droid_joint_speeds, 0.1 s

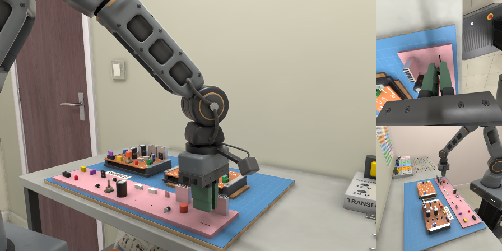R joints 44 22 115 0 43 55, 350 -284 65, 1 0 -100, -99 17 -1, 7. Torso joints 493. Base. Camera -141 -496 306, 88 44 -17, 44 -90 -1

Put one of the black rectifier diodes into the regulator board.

[-0.31, 0.00, -0.22, 0.00, 0.21, 0.32, 1.00, 0.000, 0.000, 0.000, 0.00]
